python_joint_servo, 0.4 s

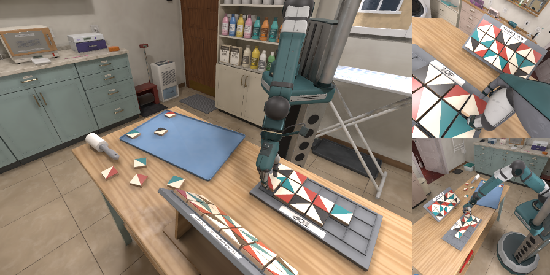R joints -61 47 93 10 26, 340 564 54, -26 7 -96, 75 64 -16, 28, tips 16 17 125, 15 75 125, 6 45 63. Torso joints 630. Base. Camera 615 986 554, -12 -81 -58, -99 15 -1
arm.servo_j([-1.064, 0.823, 1.619, 0.171, 0.455])
arm.gripper.move(0.028)
arm.move_thumb(0.016, 0.017, 0.125)
arm.move_index(0.015, 0.075, 0.125)
arm.move_middle(0.006, 0.045, 0.063)
torso.move(0.630)
base.move(0.000, 0.000, 0.000)

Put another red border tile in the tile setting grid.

arm.servo_j([-1.064, 0.840, 1.606, 0.167, 0.455])
arm.gripper.move(0.013)
arm.move_thumb(0.017, 0.032, 0.122)
arm.move_index(0.016, 0.061, 0.123)
